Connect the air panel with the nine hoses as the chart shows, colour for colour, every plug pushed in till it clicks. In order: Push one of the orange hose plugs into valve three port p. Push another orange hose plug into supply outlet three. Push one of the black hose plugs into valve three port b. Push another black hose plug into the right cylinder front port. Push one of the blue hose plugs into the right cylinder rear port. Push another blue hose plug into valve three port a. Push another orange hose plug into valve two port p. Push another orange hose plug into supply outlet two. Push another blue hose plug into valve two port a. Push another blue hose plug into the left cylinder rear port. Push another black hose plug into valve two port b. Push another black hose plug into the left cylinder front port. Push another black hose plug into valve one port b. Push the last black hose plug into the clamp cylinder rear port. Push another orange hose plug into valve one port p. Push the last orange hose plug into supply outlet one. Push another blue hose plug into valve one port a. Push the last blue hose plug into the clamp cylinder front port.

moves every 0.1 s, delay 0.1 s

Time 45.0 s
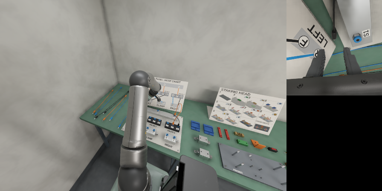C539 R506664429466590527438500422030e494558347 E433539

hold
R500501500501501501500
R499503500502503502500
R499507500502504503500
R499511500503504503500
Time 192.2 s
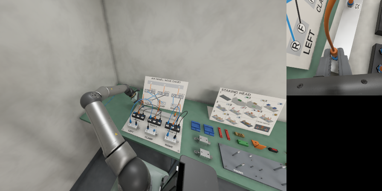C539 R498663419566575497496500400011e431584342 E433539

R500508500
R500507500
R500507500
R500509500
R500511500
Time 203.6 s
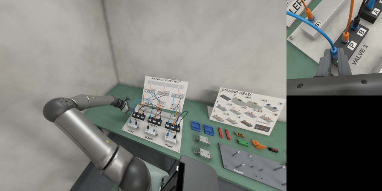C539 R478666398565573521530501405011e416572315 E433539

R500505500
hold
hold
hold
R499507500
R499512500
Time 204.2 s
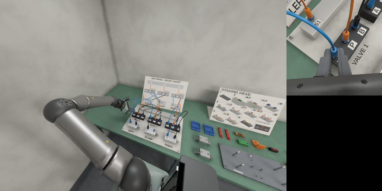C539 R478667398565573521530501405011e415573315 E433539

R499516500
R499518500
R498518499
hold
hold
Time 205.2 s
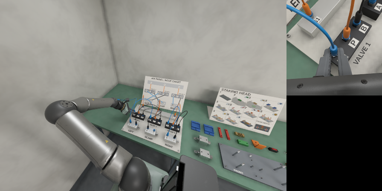C539 R478670399566572521530501405011e414576316 E433539

R498500499
R498499499
hold
hold
R498500499499500501513
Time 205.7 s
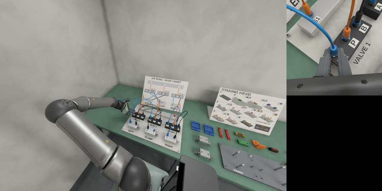C539 R478670398565573521530501405011e415575316 E433539

R498501499
hold
R500500500500500500500
hold
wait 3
R500498500
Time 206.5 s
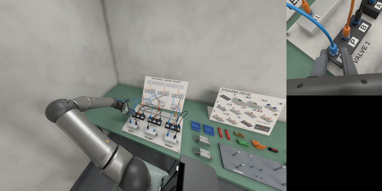C539 R477670398564574521530500405024e415574316 E433539

R500496500500500500476
R500497500
hold
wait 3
R500502500
R500504500
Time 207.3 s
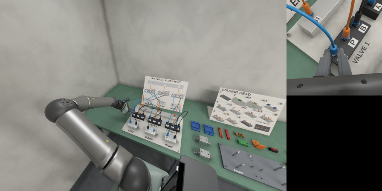C539 R477669398564574521530500405011e415574316 E433539

R500507500
R500509500
hold
hold
R500505500
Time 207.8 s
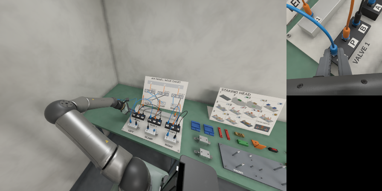C539 R477669399566572521530501405011e414575316 E433539

R500502500499500502513
R500501500
hold
hold
hold
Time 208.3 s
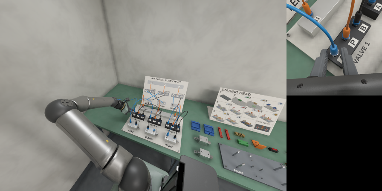C539 R477669398565574520530500405024e415574316 E433539

hold
R505484502500500500495
R510471504
R508480502
hold
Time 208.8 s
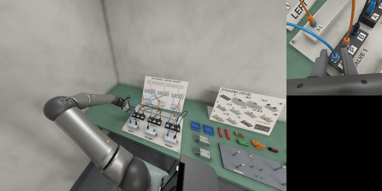C539 R480661399564574520530500405024e418569315 E433539

hold
R500500500500500500487
hold
hold
hold
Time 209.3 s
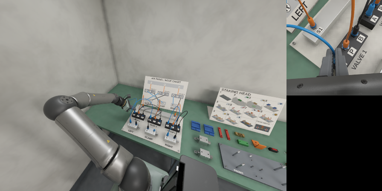C539 R480661399564574520530500405004e418569315 E433539

R499503500
R499505500
R500507500
R500510500
R500512500
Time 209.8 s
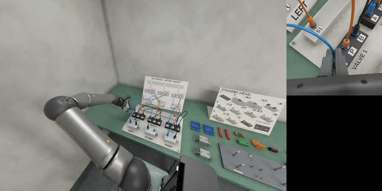C539 R480663400565573521530500405004e417570316 E433539

R500514500
hold
R499513500
hold
hold
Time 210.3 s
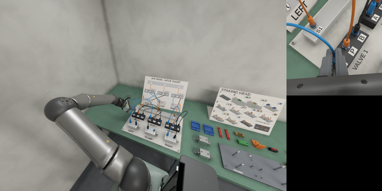C539 R480663400566573521530501405004e417571316 E433539

R500507500
R500502500499500502520
R500500500
R501499499
hold
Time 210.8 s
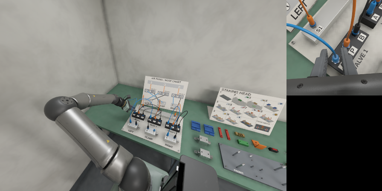C539 R480663399565574520530500405024e418570316 E433539

hold
hold
R494491499
R487480496
R479468492500505500500
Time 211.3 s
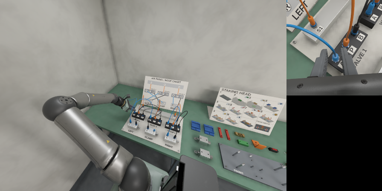C539 R477658398564574520530500405024e418567313 E433539

R473459491500511500503
R470458492500518503500
R471462496499524506500
R471471507499526511500
R470478518501525516503
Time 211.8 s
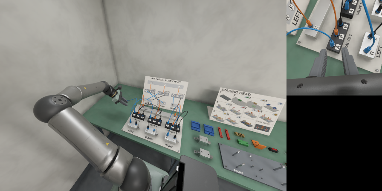C539 R461638397560580497494501400027e421563312 E433539

R472487528503523520500
R473495535505519523500
R475504542506511525500
R477510546508504527503
R480517547510501529500
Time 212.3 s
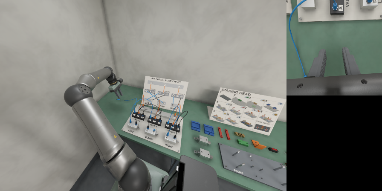C539 R446636416518598494467500406033e435564331 E433539

R482522546511501529500
R484525545510500529500
R486528544510500529500
R488530543511501528500
R489533541510500526500
